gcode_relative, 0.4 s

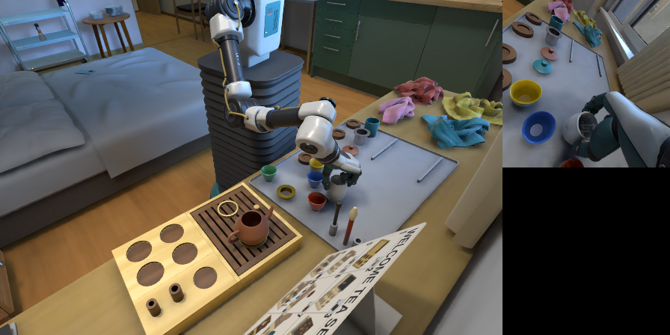R 557 -299 64, 0 0 -100, 54 84 0, 50, tips 15 14 124, 24 79 126, 6 79 125, -10 40 63, -21 40 56. Base. Camera 776 -908 631, -52 57 -63, 76 65 -4

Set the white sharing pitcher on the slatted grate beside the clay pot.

G91 G1 X4.1 Y-14.8 Z46.0 A0.1 B0.1 C-4.4 S35.4
M100 (ring) 0.0 0.0 -1.6
M100 (little) -0.4 -0.2 -1.6
